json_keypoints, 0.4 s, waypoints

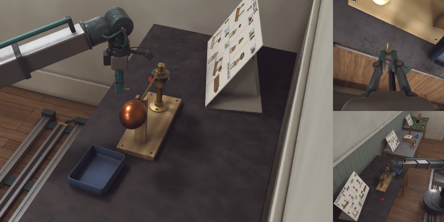R 617 480 116, 0 0 -100, 42 -91 0, 11. Camera 1102 -753 1092, -20 75 -63, 95 30 5
{"arm": {"points": [616.6, 479.5, 236.1, 610.6, 493.9, 116.2, 623.5, 465.7, 116.1]}}

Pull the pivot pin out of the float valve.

{"arm": {"points": [595.3, 430.7, 156.1, 588.6, 438.7, 36.2, 602.4, 423.8, 36.1]}}
